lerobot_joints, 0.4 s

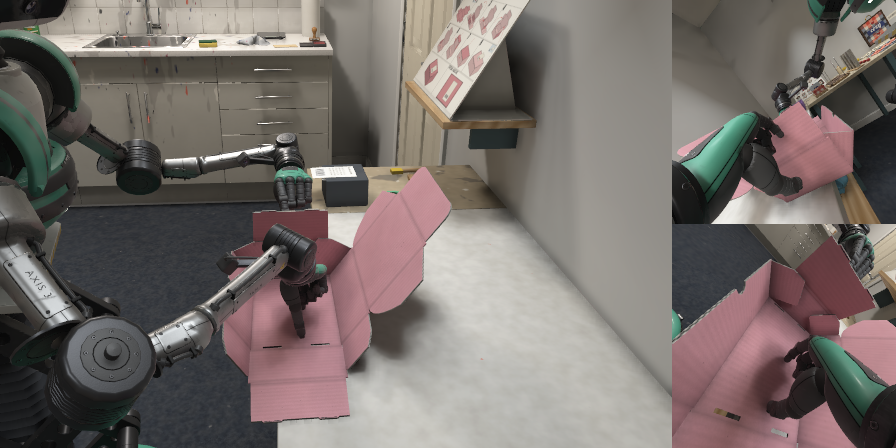R joints 41 45 -51 104 69 -58 -36, 468 -97 817, 12 -3 -99, 27 96 0, 45, tips 13 6 125, 14 88 126, 6 44 72, -10 40 64, -21 40 58. L joints 39 24 -19 72 108 -93 -82, 485 99 910, -12 -63 -77, 13 76 -64, 47, tips 15 -5 124, 14 -89 126, 6 -44 74, -9 -40 66, -22 -39 59. Torso joints 263. Base. Camera 279 -937 1415, 26 86 -43, 96 -28 1
{"right_j1.pos": 41.1, "right_j2.pos": 44.9, "right_j3.pos": -51.0, "right_j4.pos": 104.2, "right_j5.pos": 68.8, "right_j6.pos": -58.2, "right_j7.pos": -35.6, "right_grip.pos": 47, "right_thumb_x.pos": 13.2, "right_thumb_y.pos": 5.8, "right_thumb_z.pos": 124.6, "right_index_x.pos": 14.1, "right_index_y.pos": 88.1, "right_index_z.pos": 125.6, "right_middle_x.pos": 6.3, "right_middle_y.pos": 43.6, "right_middle_z.pos": 72.2, "right_ring_x.pos": -9.9, "right_ring_y.pos": 40.4, "right_ring_z.pos": 64.4, "right_little_x.pos": -20.9, "right_little_y.pos": 39.7, "right_little_z.pos": 58.0, "left_j1.pos": 39.0, "left_j2.pos": 24.3, "left_j3.pos": -18.8, "left_j4.pos": 71.5, "left_j5.pos": 107.6, "left_j6.pos": -93.3, "left_j7.pos": -81.8, "left_grip.pos": 49, "left_thumb_x.pos": 14.7, "left_thumb_y.pos": -4.7, "left_thumb_z.pos": 124.3, "left_index_x.pos": 14.4, "left_index_y.pos": -89.2, "left_index_z.pos": 125.5, "left_middle_x.pos": 6.2, "left_middle_y.pos": -43.7, "left_middle_z.pos": 74.5, "left_ring_x.pos": -9.5, "left_ring_y.pos": -40.1, "left_ring_z.pos": 65.9, "left_little_x.pos": -21.5, "left_little_y.pos": -39.1, "left_little_z.pos": 59.2, "t1.pos": 262.7, "forward.pos": 0.0, "left.pos": 0.0, "turn_left.pos": 0.0}

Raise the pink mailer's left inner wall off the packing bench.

{"right_j1.pos": 40.6, "right_j2.pos": 44.8, "right_j3.pos": -51.3, "right_j4.pos": 103.3, "right_j5.pos": 68.9, "right_j6.pos": -57.8, "right_j7.pos": -36.4, "right_grip.pos": 51, "right_thumb_x.pos": 14.8, "right_thumb_y.pos": 3.3, "right_thumb_z.pos": 124.7, "right_index_x.pos": 14.7, "right_index_y.pos": 90.7, "right_index_z.pos": 125.6, "right_middle_x.pos": 6.3, "right_middle_y.pos": 43.7, "right_middle_z.pos": 71.7, "right_ring_x.pos": -10.0, "right_ring_y.pos": 40.1, "right_ring_z.pos": 63.7, "right_little_x.pos": -20.6, "right_little_y.pos": 39.6, "right_little_z.pos": 57.4, "left_j1.pos": 34.1, "left_j2.pos": 32.8, "left_j3.pos": -12.9, "left_j4.pos": 75.1, "left_j5.pos": 111.4, "left_j6.pos": -92.4, "left_j7.pos": -80.9, "left_grip.pos": 49, "left_thumb_x.pos": 14.8, "left_thumb_y.pos": -4.8, "left_thumb_z.pos": 124.4, "left_index_x.pos": 15.1, "left_index_y.pos": -89.8, "left_index_z.pos": 125.3, "left_middle_x.pos": 6.1, "left_middle_y.pos": -43.7, "left_middle_z.pos": 74.2, "left_ring_x.pos": -9.5, "left_ring_y.pos": -39.5, "left_ring_z.pos": 65.2, "left_little_x.pos": -21.1, "left_little_y.pos": -39.9, "left_little_z.pos": 58.7, "t1.pos": 262.1, "forward.pos": 0.0, "left.pos": 0.1, "turn_left.pos": 0.0}
